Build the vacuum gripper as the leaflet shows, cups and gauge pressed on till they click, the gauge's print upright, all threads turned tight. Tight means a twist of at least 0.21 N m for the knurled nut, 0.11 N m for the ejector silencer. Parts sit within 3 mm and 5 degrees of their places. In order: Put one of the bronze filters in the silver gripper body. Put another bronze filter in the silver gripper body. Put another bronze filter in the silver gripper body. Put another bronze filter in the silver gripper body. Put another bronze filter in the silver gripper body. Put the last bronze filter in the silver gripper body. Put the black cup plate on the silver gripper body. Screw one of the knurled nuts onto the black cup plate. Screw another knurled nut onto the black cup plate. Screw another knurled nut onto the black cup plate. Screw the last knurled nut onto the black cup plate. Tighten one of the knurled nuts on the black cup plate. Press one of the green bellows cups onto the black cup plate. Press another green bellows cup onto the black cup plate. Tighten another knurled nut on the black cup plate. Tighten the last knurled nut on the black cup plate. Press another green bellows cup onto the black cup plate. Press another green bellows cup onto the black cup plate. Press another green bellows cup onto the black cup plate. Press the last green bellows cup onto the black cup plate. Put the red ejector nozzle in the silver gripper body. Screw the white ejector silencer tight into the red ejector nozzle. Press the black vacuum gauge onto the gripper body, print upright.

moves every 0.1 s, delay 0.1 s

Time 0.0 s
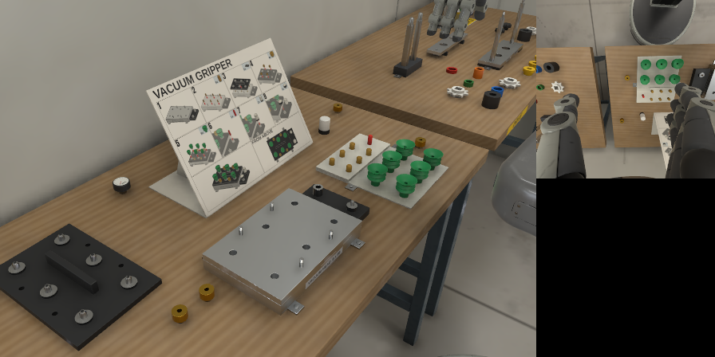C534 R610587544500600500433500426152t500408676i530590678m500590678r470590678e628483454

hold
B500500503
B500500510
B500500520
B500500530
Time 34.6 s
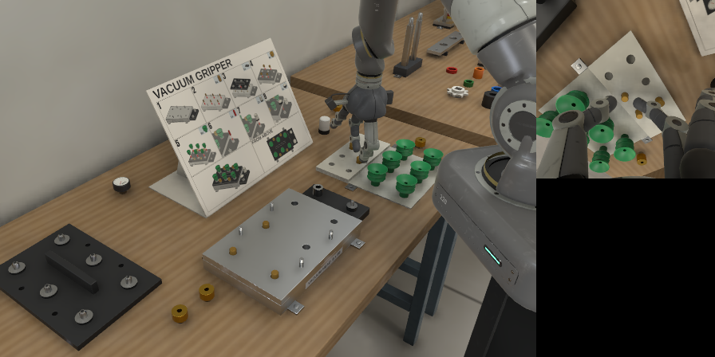C534 R555663525500600500479500598026t500473675i530621660m500523678r470621660e549515465

R500509499m500495500
R500505500t500504501m500495500
Rt500504501m500495500
Rm500495500
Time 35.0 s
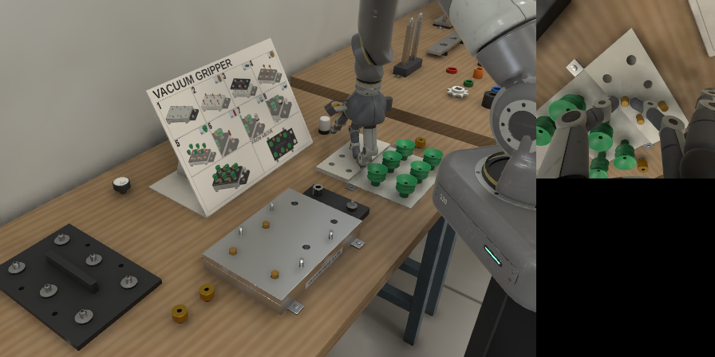C534 R555666525500600500479500598017t500477676i530621660m500517678r470621660e549517467

Rt500505500m500495500
Rt500506500m500495500
Rt500501499m500499499
R500499500t500505498i500502498m500491496r500502498
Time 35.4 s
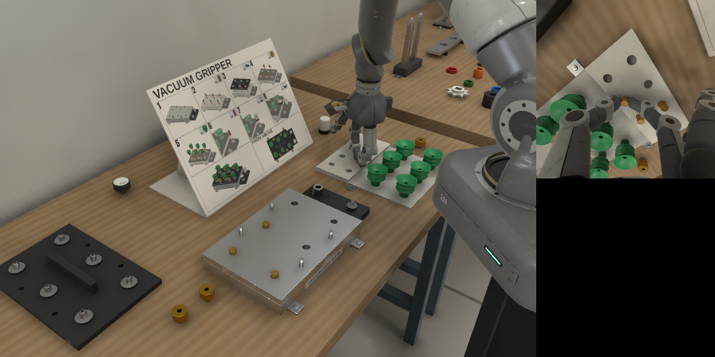C534 R555666525500600500479500598011t500480677i530621660m500514679r470621660e549517467

R500490500t500510495i500498502m500483492r500498502
R499479497500501500500t500513494i500494505m500479490r500494505
R494473487t500513495i500492506m500480491r500492506
R489474476500501500500i500491506r500491506
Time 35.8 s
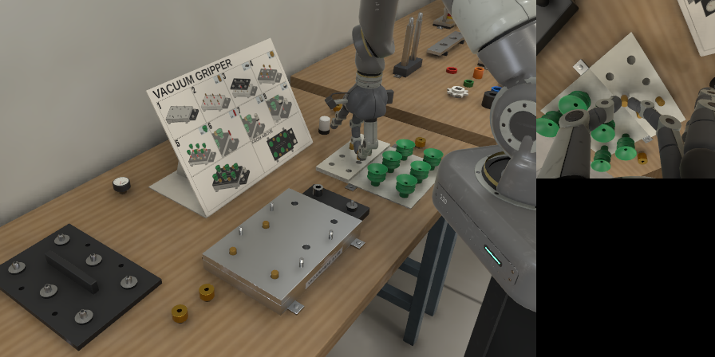C534 R555660524500600500480500598008t500481675i530618663m500513678r470618663e549514464

R483480463500502500500i500493505r500493505
R480487453499503499500i500492505r500492505
R477493448499503499500i500492505m500480491r500492505
R476497447499503500500
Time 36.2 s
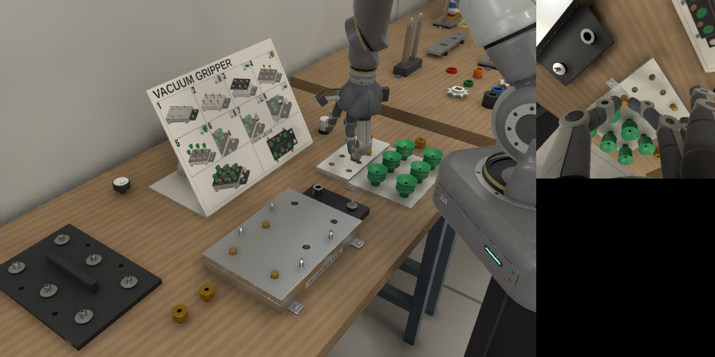C534 R547652506500600500483500599008t500481675i530608670m500513678r470608670e547504451

R477500447499503500500i500495503r500495503
R477500447500503500500i500496502r500496502
R477500447500503500500
R477500447499503500500
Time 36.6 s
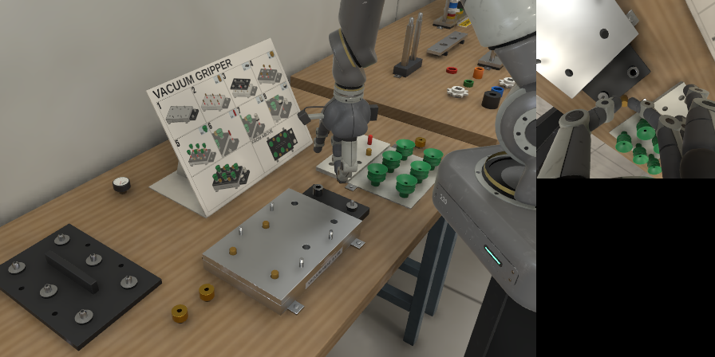C534 R536652483500600501488499599008t500481675i530601674m500513678r470601674e543497436

R477500447499503500500i500497501r500497501
R477500447499502500500
R477501447499502500500i500497501r500497501
R478501450499503500500i500497501r500497501
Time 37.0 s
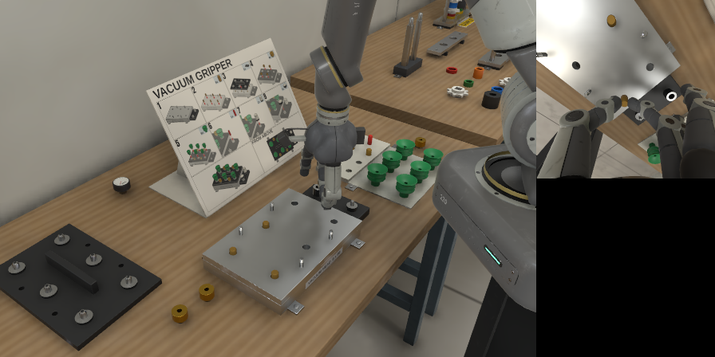C534 R526652459500600500492500600008t500481675i530598675m500513678r470598675e541494421

R480502455499503500500
R483504462
R488506472500501500500
R492507482
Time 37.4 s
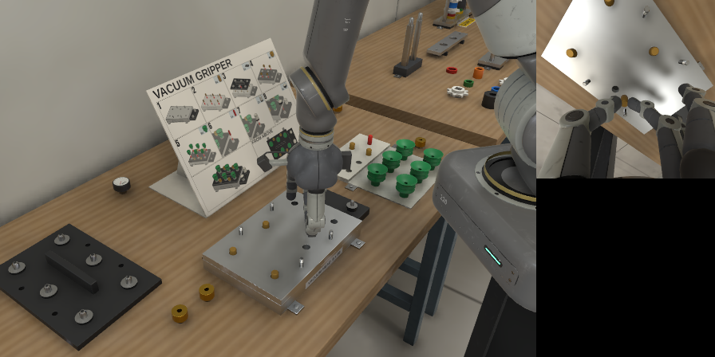C534 R518654440500600500495500600008t500481675i530595676m500513678r470595676e538493408

R496504491
hold
R500499500499500501500
hold
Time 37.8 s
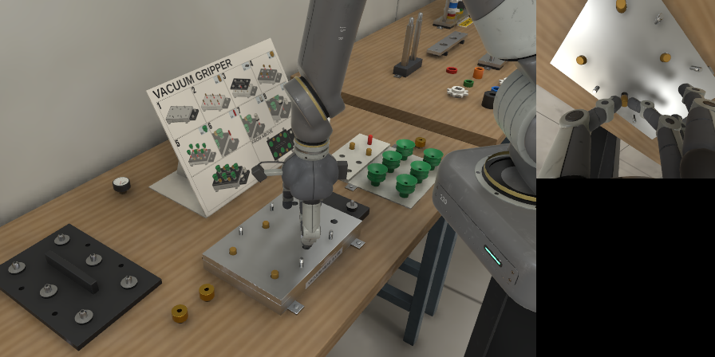C534 R516655437500600500496500600008t500481675i530595676m500513678r470595676e536494406

hold
R500501500
R501502499503500500500
R501504499506500500500
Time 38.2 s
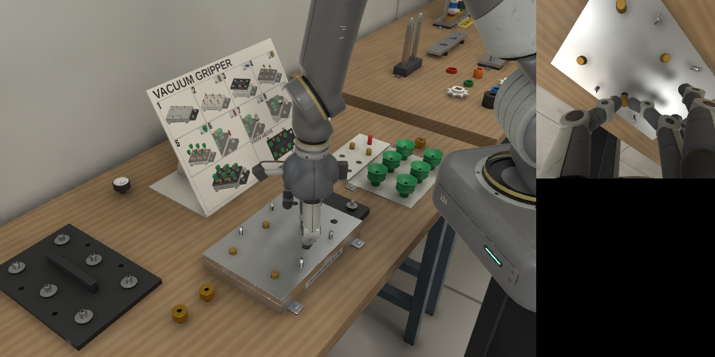C534 R516655437500600500496500600008t500481675i530595676m500513678r470595676e536494407

R500505499505500500500
R500505500
R500505501
R500505500
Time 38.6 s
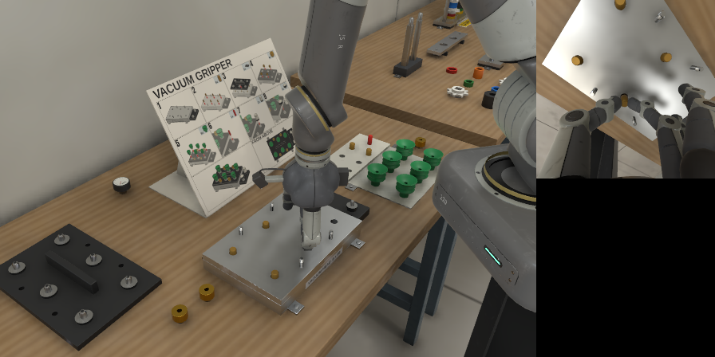C534 R516657437500600506496494600008t500481675i530595676m500513678r470595676e534495404

R500505500
R500505500
hold
R500500500
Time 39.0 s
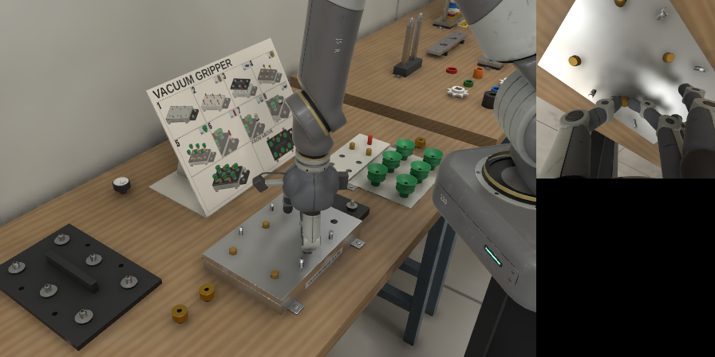C534 R516659437500600506496494600008t500482675i530595676m500513678r470595676e533496406

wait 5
Rt500509497m500483493
R500500500500499500500t500504499m500493498
Rt500499500m500501500
Rt500498500m500502500
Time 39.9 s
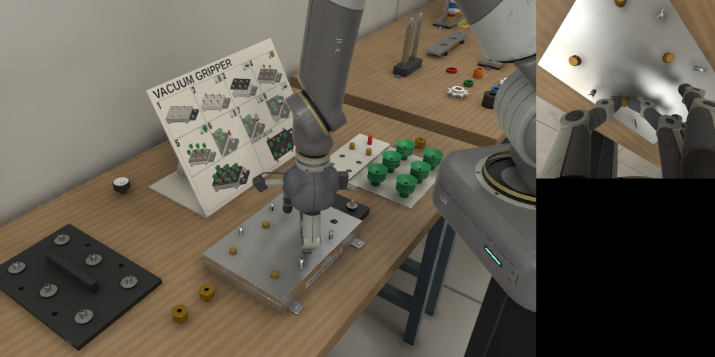C534 R516659437500600506495494600008t500481675i530595676m500513678r470595676e533496407

Rt500496500m500503499
R500499500t500495500m500503499
R501491502t500488500i500513493m500512499r500513493
R502484506t500490500i500517491m500511500r500517491
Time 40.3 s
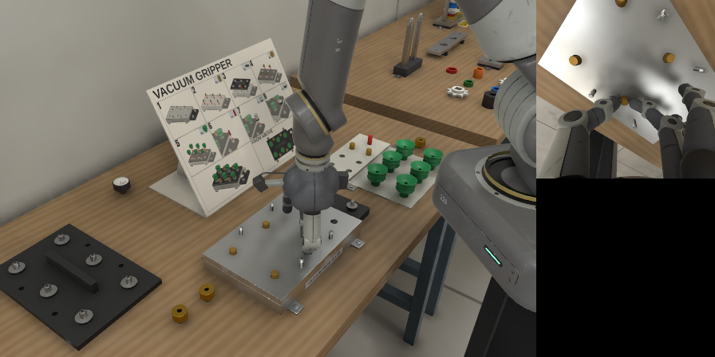C534 R516659437500600506495494600015t500478675i530595676m500516678r470595676e533496406

R506485517500501500500t500494500i500517490r500517490
R511491530500503499500i500516489r500516489
R514496543499504499500i500514490r500514490
R517498550499504500500
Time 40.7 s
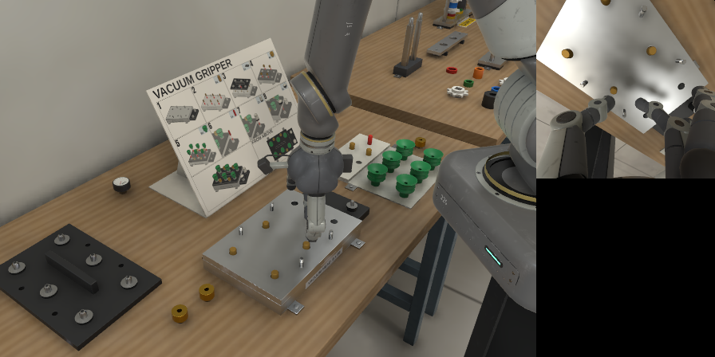C534 R519653444500600506497494600034t500470675i530613666m500527678r470614666e537493406

R519499554499504500500i500506495r500506495
R519499556499504500500
R519500556500504500500
R520500555500504500500
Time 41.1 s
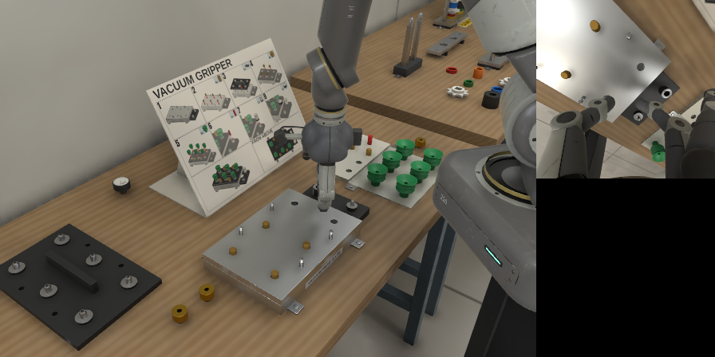C534 R527653468500600503503497600034t500470675i530624658m500527678r470624658e538495422

R520500555500504500500
R519500555500504500500
R519500555500504500500
R519499555500504500500
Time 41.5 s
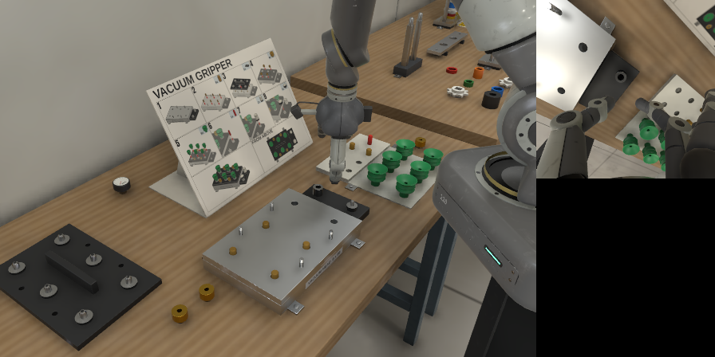C534 R536653492501600502509498600034t500470675i530625657m500527678r470625657e539500437

R520499555500504500500
R519500555500505500500
R519501555500505500500
R518503553500504500500
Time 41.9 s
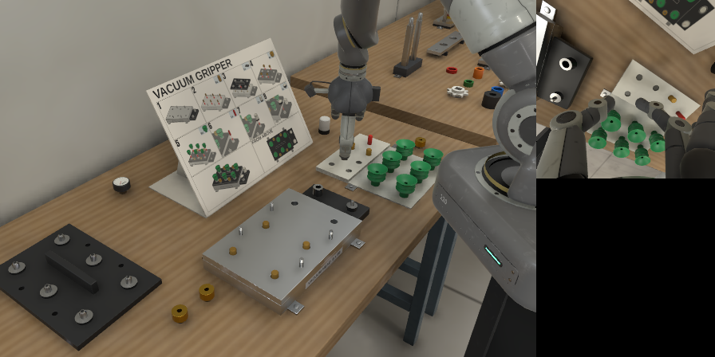C534 R545653517501600501516499599034t500470675i530625657m500527678r470625657e541509452

R516505546500503501500
R514507538500502501500
R510509528501502500500
R506510518501502500500
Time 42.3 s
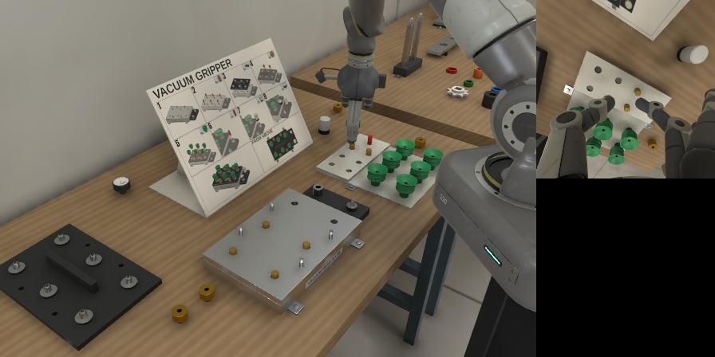C534 R552655538500600499521501598034t500470675i530625657m500527678r470625657e544519465

R502507508
R501502502
hold
hold
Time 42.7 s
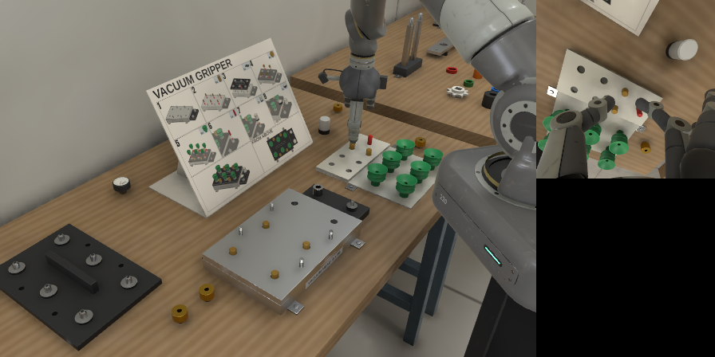C534 R554658543501600500522500597034t500470675i530625657m500527678r470625657e545524469

R499507500t500503500m500497500
R498514500t500504500m500496500
R498516500
R499514499t500504500m500496500
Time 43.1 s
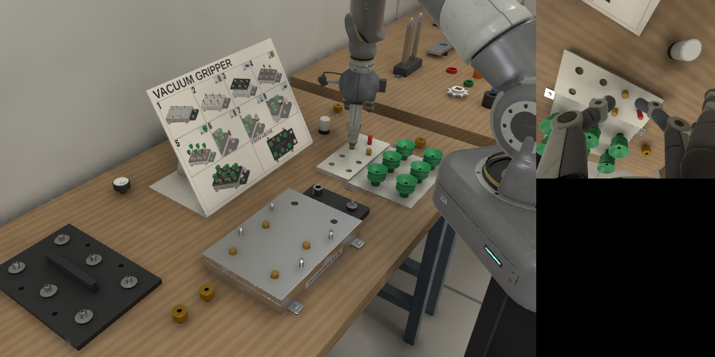C534 R553661543500600500523500597030t500471675i530625657m500525678r470625657e544525470

R500511499500500501500t500504500m500496500
R500508500t500504500
R500505500t500504500m500496500
Rt500504500m500496500
